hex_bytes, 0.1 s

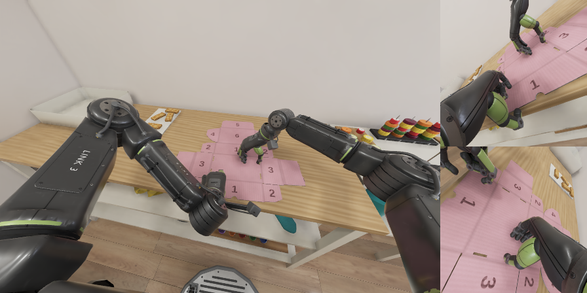R 133 473 417, 19 98 -5, -93 19 32, 42, tips 15 19 124, 21 75 126, 4 75 126, -12 76 122, -28 78 109. L -3 479 279, 0 97 25, -6 25 -97, 33, tips 16 -13 109, 15 -80 110, 6 -44 74, -10 -40 66, -21 -39 59. Base. Head 8 43. Camera 496, 0 68 73, 100 0 0

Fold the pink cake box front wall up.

8027F87E28008008007C18008008008008008008008008008008008008008008007FE81B7FB81D7D57CFA63800800800800800800800800800800800800800800800800800800800800
